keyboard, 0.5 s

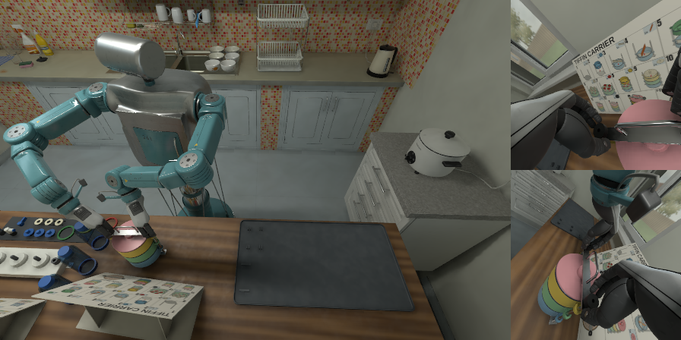R -563 780 405, 0 100 0, 87 0 -49, 32, tips 15 23 125, 21 70 126, 4 70 125. L -406 780 407, 0 100 0, -60 0 80, 32, tips 15 -24 125, 21 -70 125, 4 -71 125. Base. Camera 991, 0 74 67, 100 0 0

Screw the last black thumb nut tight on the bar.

R> a1 w1 e2 x25 thumb 1 9 -2 index -1 -11 -2 middle 0 -5 -1 L> a1 r1 w1 e2 x25 thumb 0 -7 -1 index 0 7 -1 middle 1 5 0
